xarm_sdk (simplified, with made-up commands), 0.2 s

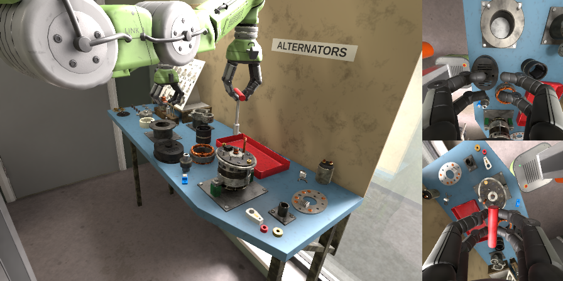R 537 -37 323, 0 0 -100, -91 41 0, 10, tips 19 -11 145, 18 15 145, -18 13 146, -18 -13 145. L 486 337 194, 0 -1 -100, 100 0 0, 22, tips 18 19 131, 18 -19 130, -18 -18 130, -18 18 130. Base. Camera 68 -541 500, 54 72 -43, 81 -58 4
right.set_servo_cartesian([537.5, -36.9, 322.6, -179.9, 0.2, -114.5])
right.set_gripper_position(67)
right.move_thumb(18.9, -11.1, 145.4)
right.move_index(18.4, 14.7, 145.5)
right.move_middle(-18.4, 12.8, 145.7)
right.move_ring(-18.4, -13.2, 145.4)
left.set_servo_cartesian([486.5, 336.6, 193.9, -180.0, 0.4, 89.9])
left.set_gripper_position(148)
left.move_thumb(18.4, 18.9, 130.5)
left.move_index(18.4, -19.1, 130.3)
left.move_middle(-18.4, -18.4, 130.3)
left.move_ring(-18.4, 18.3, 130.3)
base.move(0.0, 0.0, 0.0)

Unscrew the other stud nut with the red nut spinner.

right.set_servo_cartesian([535.9, -49.3, 324.9, -179.9, 0.1, -143.5])
right.set_gripper_position(0)
right.move_thumb(18.6, 19.4, 126.3)
right.move_index(18.4, -27.3, 117.6)
right.move_middle(-18.4, -30.0, 115.4)
right.move_ring(-18.4, 27.7, 117.2)
left.set_servo_cartesian([486.3, 336.4, 193.9, -180.0, 0.4, 89.9])
left.set_gripper_position(147)
left.move_thumb(18.4, 18.9, 130.4)
left.move_index(18.4, -19.4, 130.5)
left.move_middle(-18.4, -17.8, 130.4)
left.move_ring(-18.4, 17.7, 130.4)
base.move(0.0, 0.1, 0.0)
